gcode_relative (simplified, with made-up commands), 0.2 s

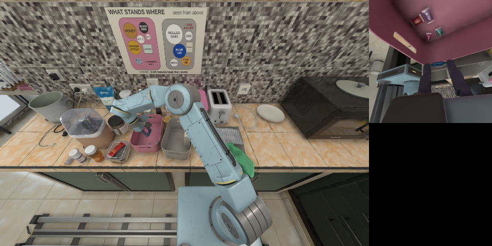R 427 396 996, -9 -41 -91, 97 -23 0, 30. Base. Head 0 49. Camera 18 185 1557, 66 0 -75, 0 -100 0

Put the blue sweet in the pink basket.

G91 G1 X1.0 Y0.0 Z-17.0 A0.0 B0.0 C0.0 S0.0
